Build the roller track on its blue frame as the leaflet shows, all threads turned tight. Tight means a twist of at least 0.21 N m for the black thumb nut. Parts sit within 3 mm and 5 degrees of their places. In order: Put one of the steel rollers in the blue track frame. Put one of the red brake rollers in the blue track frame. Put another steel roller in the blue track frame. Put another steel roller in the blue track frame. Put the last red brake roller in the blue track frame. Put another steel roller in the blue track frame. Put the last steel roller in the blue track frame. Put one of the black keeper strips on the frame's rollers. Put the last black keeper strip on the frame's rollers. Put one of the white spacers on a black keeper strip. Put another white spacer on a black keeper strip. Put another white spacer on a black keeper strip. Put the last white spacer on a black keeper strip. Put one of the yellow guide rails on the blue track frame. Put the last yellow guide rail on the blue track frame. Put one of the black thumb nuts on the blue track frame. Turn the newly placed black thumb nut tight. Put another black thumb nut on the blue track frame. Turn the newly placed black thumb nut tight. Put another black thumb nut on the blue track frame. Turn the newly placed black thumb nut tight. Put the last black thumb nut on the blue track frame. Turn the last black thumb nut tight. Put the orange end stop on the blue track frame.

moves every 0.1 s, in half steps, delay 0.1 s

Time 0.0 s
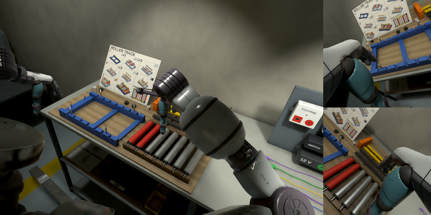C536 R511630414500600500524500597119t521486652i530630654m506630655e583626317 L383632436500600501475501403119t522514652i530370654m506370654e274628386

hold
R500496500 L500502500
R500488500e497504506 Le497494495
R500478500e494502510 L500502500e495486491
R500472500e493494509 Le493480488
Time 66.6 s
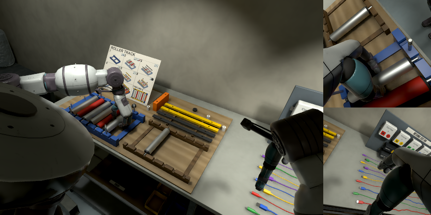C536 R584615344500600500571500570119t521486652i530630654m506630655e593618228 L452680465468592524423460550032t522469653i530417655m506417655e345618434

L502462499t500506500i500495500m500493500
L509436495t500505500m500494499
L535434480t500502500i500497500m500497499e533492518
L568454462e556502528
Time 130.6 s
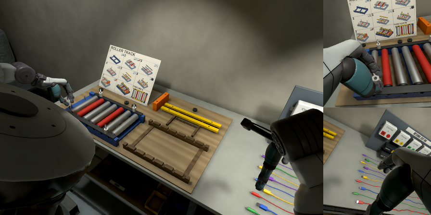C536 R584616344500600500571500570119t521486652i530630654m506630655e593618228 L386658473533594491470501404009t521457652i530429654m506427654e294573366

hold
Lt503485495
L499500498
hold
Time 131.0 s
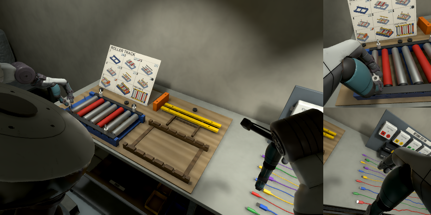C536 R584615344500600500571500570119t521486652i530630654m506630655e593618228 L386658473533594491471501404009t522457652i530429655m506427654e294573366

hold
hold
L503506501506500506500
L504510500512500512500
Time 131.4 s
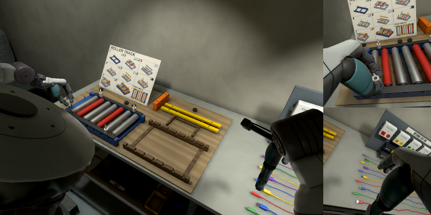C536 R584615344500600500571500570119t521486652i530630654m506630655e593618228 L386658473533594491471501404008t522457652i530429655m506427654e294573365

L503514498509500511500
L502516499
L500514500
hold
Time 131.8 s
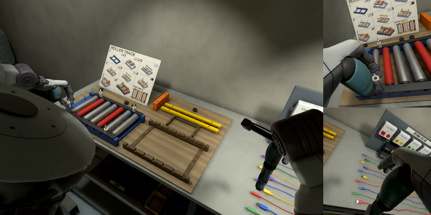C536 R584616343500600500571500570119t521486652i530630654m506630655e594618228 L386661473527596496471504405008t522457652i530429655m506427654e295569367

hold
hold
hold
hold
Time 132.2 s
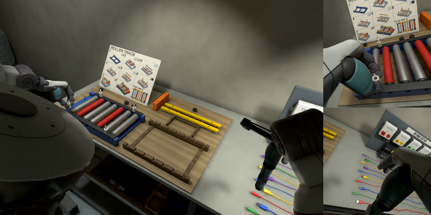C536 R584615344500600500571500570119t521486652i530630654m506630655e593618228 L386662473527596496471504405008t522457652i530429655m506427654e296569367

hold
L502500499
hold
hold
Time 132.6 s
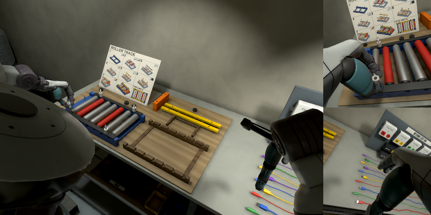C536 R584615344500600500571500570119t521486652i530630654m506630655e593618228 L386662473527596496471504405008t522457652i530429655m506427654e296569367

hold
L500520500502500499500
L500542500
L500554500e502514520
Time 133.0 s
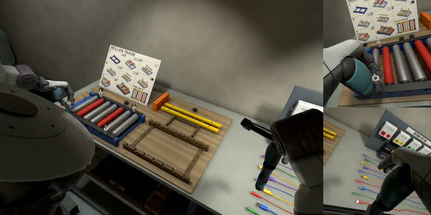C536 R584615344500600500571500570119t521486652i530630654m506630655e593618228 L386663473527596496470505405008t522457652i530429655m506427654e296569367

L501550502t503489497i499508497m500504498e502514520
L500534500t501496499i500503499m500501499e500512512
L500518500502498499500t499500500i500499500m500499500
Lt500501500
